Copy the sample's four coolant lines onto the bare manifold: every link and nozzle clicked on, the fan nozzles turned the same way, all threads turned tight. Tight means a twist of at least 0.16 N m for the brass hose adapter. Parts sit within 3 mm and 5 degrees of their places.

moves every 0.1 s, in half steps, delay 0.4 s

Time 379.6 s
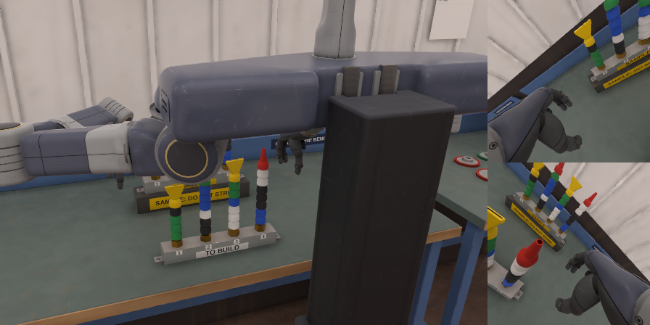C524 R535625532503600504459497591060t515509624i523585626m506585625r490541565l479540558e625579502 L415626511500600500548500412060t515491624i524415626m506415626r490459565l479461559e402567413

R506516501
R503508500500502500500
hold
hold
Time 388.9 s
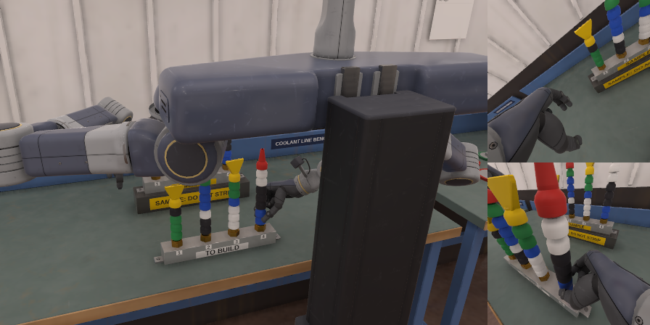C524 R512654517448577463442500582010t516527624i516561624m506545563r490543556l478542551e626601488 L414626511501600500548500412060t515491624i524415626m506415626r490459565l479461559e402567413

Rt506539482
hold
R503496498t504531488i505472487
R503498498t501511497i502490497
R503502498t500499500i500501500
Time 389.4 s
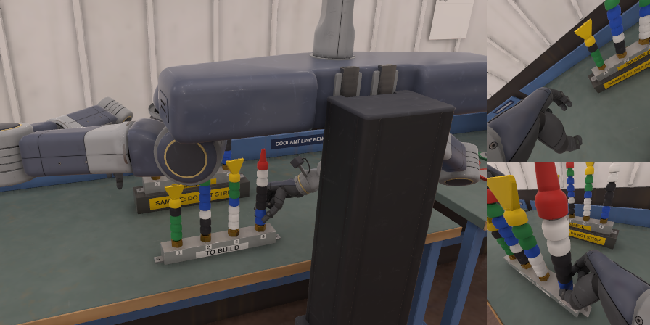C524 R512654517448577463442500582010t516528624i516561625m506545563r490543556l478542551e626601488 L414626511501600500548500412060t515491624i524415626m506415626r490459565l479461559e402567412

Rt499498500i499502500
Rt499497500i499502500
R506502501t500496500i500503500
R512500506t500491500i500511500m500498503r500499502l500498504e504482509
R522496514t499493500i499513500m500499508r500498506l500499503
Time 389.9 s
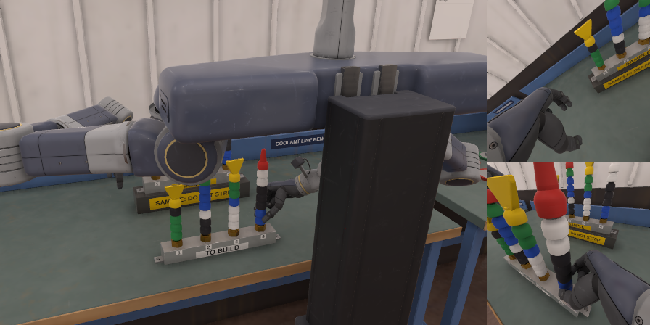C524 R512654517447577463442500582013t516526624i516564625m506545563r490543556l478542551e627601488 L415626511500600500548500412060t515491624i524415626m506415626r490459565l479461559e402567413

R529492521t499496500i499510500m500498508r500499505l501498506
R536484523i499503500m500500506r500499503
R536474523i500499500m500501504r500500502l500500503
R522468514m500501503r500500502l500500502e514478500
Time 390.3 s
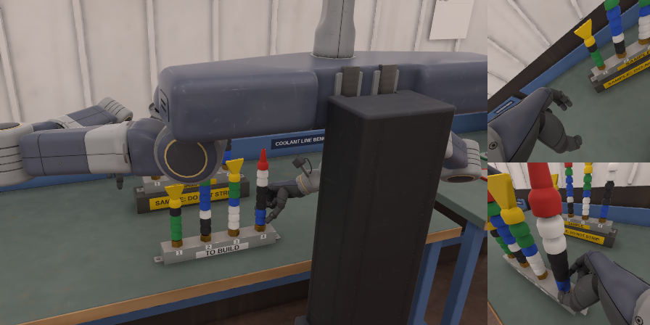C524 R514654519448577463442500582024t516519624i515573625m506543566r490542558l478541553e628597489 L415626511500600500548500412060t515491624i524415626m506415626r490459565l479461559e402567413

R503464505500496500500r500500502l500500502e504480512
R484458519500482500500i500499500r500500502
R465456534500466500500r500500502
R449468549500448500500r500500502l501500501
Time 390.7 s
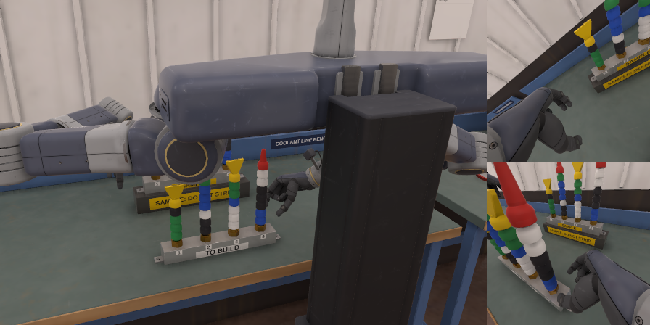C524 R521650523448577463442500582027t515518624i515576625m506544573r490541562l478540557e632592488 L415626511500600500548500412060t515491624i524415626m506415626r490459565l479461559e402567413

R436482552500436500500
R433490540498432501500r500499501e365498590
R435494522500430500500e353482579
R437496501501430502500e346476562
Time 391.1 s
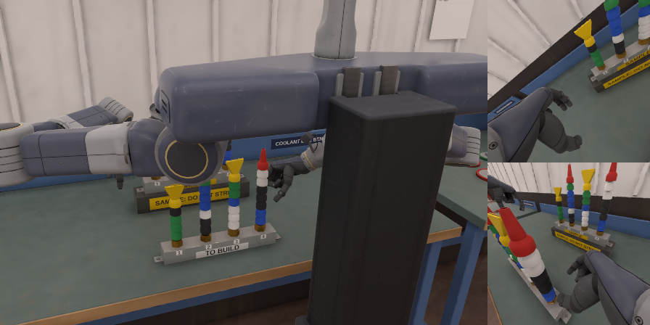C524 R515642530459577451424501565026t515518624i515576625m506544574r490541565l478540559e622593499 L415626511500600500548500412060t515491624i524415626m506415626r490459565l479461559e402567413

R439500479500430500500
R442502460502430499500
R447504442500430500500
R456506438500438500500
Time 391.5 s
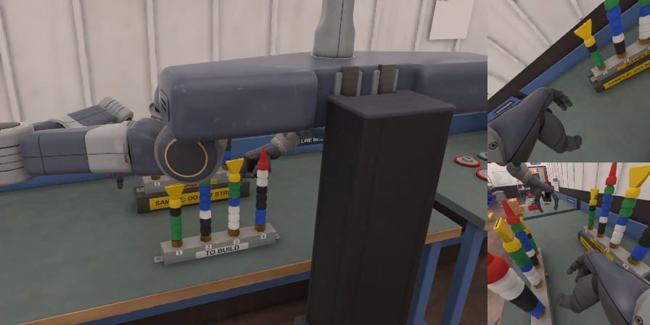C524 R501640536489576436401500517026t515518624i515575625m506544574r490540566l479540559e591591516 L415626512500600500548500412060t515491624i524415626m506415626r490459565l479461559e402567413

R464508442501450502500
R479514456501464502500
R491518470500480500500
R509522471502492499500
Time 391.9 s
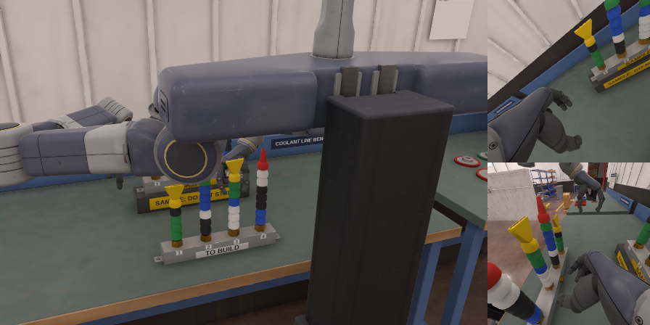C524 R490641525522576439406500466026t515518624i515575625m506544574r490540566l479540559e557586517 L414626511501600500548500412060t515491624i524415626m506415626r490459565l479461559e402567412

R523524464e552520518
R528518463500500500500e559516517
R523510464
R515504472
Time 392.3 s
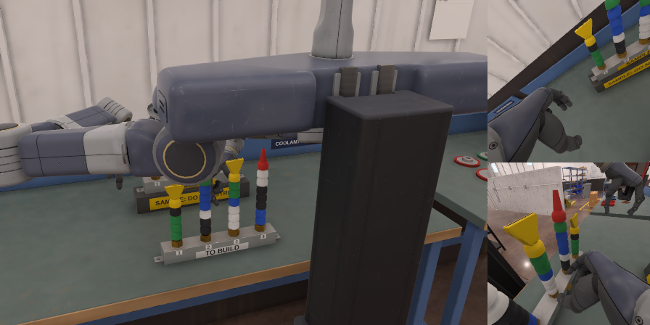C524 R487645518533577445414500449026t515518624i515575625m506544574r490540566l479540559e546587513 L414626511501600500548500412060t515491624i524415626m506415626r490459565l479461559e402567412

R511500480
R508498490
R507498495
hold
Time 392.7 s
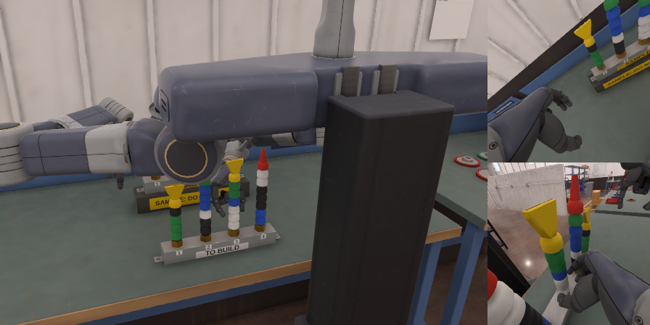C524 R491648511533577445414500449026t515518624i515575625m506544574r490540566l479540559e558590516 L415626511500600500548500412060t515491624i524415626m506415626r490459565l479461559e402567412

hold
L503498498
hold
hold
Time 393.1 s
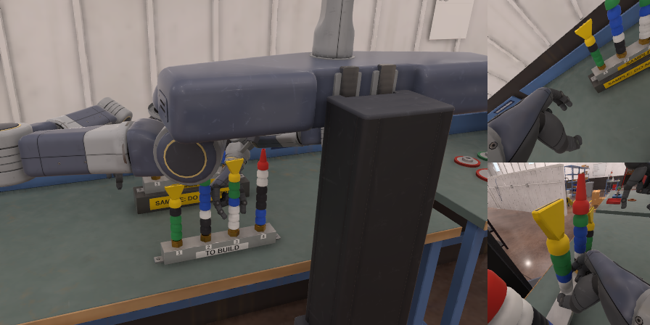C524 R492648510533577445414500449026t515518624i515575625m506544574r490540566l479540559e560591516 L414626511501600500548500412060t515491624i524415626m506415626r490459565l479461559e402567412

hold
hold
hold
R506498498
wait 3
R500498497t500505500i500496500
